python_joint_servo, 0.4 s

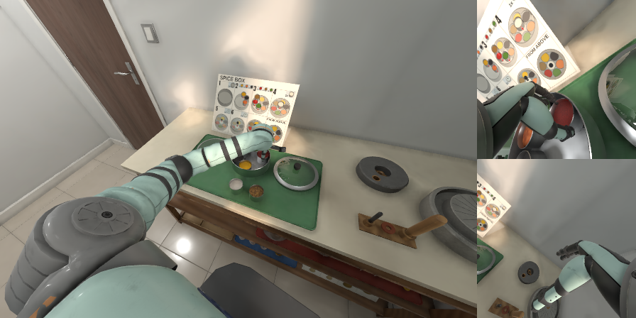R joints 139 59 -90 78 -110 104 -164, 522 -139 537, 0 0 -100, 100 0 0, 81, tips 13 -10 103, 18 89 104, 3 90 105. L joints 48 39 -38 88 53 -99 96, 594 241 50, 0 0 -100, -91 -42 0, 33, tips 13 -8 104, 13 -70 105, 5 -38 53. Torso joints 262. Base. Head 32 42. Camera 119 44 569, 56 39 -73, 52 -85 -6
right.servo_j([2.419, 1.022, -1.576, 1.355, -1.919, 1.809, -2.869])
right.gripper.move(0.081)
right.move_thumb(0.013, -0.010, 0.103)
right.move_index(0.018, 0.089, 0.104)
right.move_middle(0.003, 0.090, 0.105)
left.servo_j([0.833, 0.686, -0.658, 1.539, 0.919, -1.735, 1.676])
left.gripper.move(0.033)
left.move_thumb(0.013, -0.008, 0.104)
left.move_index(0.013, -0.070, 0.105)
left.move_middle(0.005, -0.038, 0.053)
torso.move(0.262)
base.move(0.000, 0.000, 0.000)
head.move(0.556, 0.731)

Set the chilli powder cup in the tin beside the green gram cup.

left.servo_j([0.832, 0.687, -0.658, 1.540, 0.920, -1.735, 1.676])
left.gripper.move(0.038)
left.move_thumb(0.013, -0.005, 0.104)
left.move_index(0.013, -0.072, 0.105)
